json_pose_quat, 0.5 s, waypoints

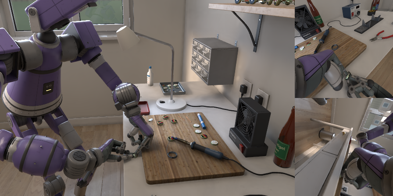R 538 19 768, 59 73 -34, -76 65 7, 0, tips 14 42 123, 16 53 125, 6 44 66, -11 42 59. L 555 42 780, -5 -38 -92, -88 -42 22, 0, tips 21 -44 80, 17 -46 124, 6 -43 74, -10 -40 66. Camera 1049 -498 1316, -58 71 -40, 78 63 -1
{"right": {"position": [0.538, 0.019, 0.768], "rotation": [0.511, -0.325, 0.750, 0.265], "gripper": 0.000, "thumb": [0.014, 0.042, 0.123], "index": [0.016, 0.053, 0.125], "middle": [0.006, 0.044, 0.066], "ring": [-0.011, 0.042, 0.059]}, "left": {"position": [0.555, 0.042, 0.780], "rotation": [0.180, 0.840, -0.507, 0.076], "gripper": 0.000, "thumb": [0.021, -0.044, 0.080], "index": [0.017, -0.046, 0.124], "middle": [0.006, -0.043, 0.074], "ring": [-0.010, -0.040, 0.066]}}

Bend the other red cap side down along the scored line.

{"right": {"position": [0.538, 0.018, 0.765], "rotation": [0.511, -0.325, 0.751, 0.263], "thumb": [0.015, 0.039, 0.124], "index": [0.016, 0.055, 0.125], "middle": [0.006, 0.043, 0.071], "ring": [-0.010, 0.041, 0.063]}, "left": {"position": [0.559, 0.044, 0.791], "rotation": [0.181, 0.840, -0.507, 0.074], "index": [0.017, -0.049, 0.125], "ring": [-0.010, -0.041, 0.066]}}
